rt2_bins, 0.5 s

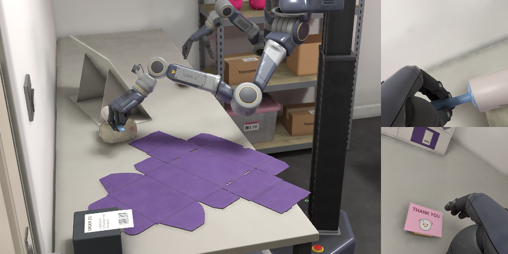R 426 -244 126, 0 0 -100, 100 0 0, 96, tips 15 -12 123, 21 106 124, 4 106 125, -13 107 122, -28 104 102. L 652 417 85, 18 1 -98, -79 -59 -15, 0, tips 14 -43 122, 23 -51 124, 6 -49 122, -10 -43 56, -22 -41 51. Base. Camera 271 1963 792, 8 -91 -41, -100 -8 -3

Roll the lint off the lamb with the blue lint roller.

0 128 128 128 128 128 128 0 128 128 128 128 128 128 128 128 128 128 128 128 128 128 128 145 136 109 97 115 129 255 128 128 129 128 129 127 128 128 127 128 128 128 128 128 128 128 128 128
